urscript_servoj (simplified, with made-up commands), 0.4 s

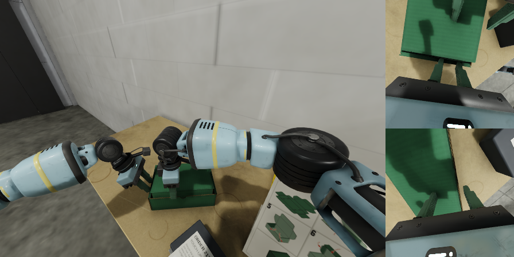R joints 121 -1 -100 74 -86 80 -20, 515 69 891, 3 1 -100, -100 -8 -3, 64. L joints 102 47 -81 96 96 -69 -43, 537 172 870, 3 -44 -90, -100 -4 -1, 29. Torso joints 398. Base. Camera 206 0 1326, 86 0 -51, 0 -100 0
right: servoj([2.1058, -0.0190, -1.7464, 1.2844, -1.4923, 1.4027, -0.3576])
right: rq_move(107)
left: servoj([1.7771, 0.8187, -1.4057, 1.6803, 1.6765, -1.1975, -0.7427])
left: rq_move(187)
set_torso([0.398])
set_base([0.000, 0.000, 0.0000])

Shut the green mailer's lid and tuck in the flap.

right: servoj([2.0651, -0.0177, -1.7657, 1.3004, -1.5030, 1.3822, -0.3450])
right: rq_move(108)
left: servoj([1.7686, 0.8102, -1.4189, 1.6684, 1.6656, -1.2005, -0.7458])
left: rq_move(186)
